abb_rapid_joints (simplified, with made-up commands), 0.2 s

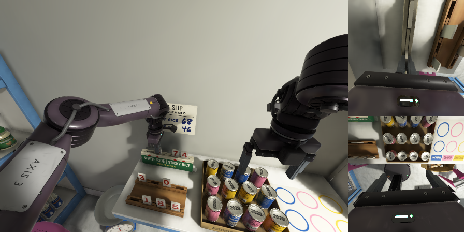R joints -21 140 49 119 -77 47 155, 395 -204 318, 0 0 -100, 0 -100 0, 110. L joints 105 11 -128 54 -69 32 40, 634 151 109, 0 -1 -100, -100 9 0, 5. Torso joints 709. Base. Camera 146 10 623, 85 10 -52, 11 -99 0
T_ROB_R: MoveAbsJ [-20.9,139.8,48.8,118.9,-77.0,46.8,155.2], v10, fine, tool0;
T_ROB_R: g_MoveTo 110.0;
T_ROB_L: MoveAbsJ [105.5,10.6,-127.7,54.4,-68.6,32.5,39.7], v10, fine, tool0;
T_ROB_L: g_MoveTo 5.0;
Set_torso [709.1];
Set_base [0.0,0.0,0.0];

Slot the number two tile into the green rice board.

T_ROB_R: MoveAbsJ [-20.9,139.9,48.8,118.8,-77.0,46.8,155.2], v10, fine, tool0;
T_ROB_L: MoveAbsJ [105.1,10.6,-127.8,54.3,-68.4,32.3,39.7], v20, fine, tool0;
T_ROB_L: g_MoveTo 36.0;
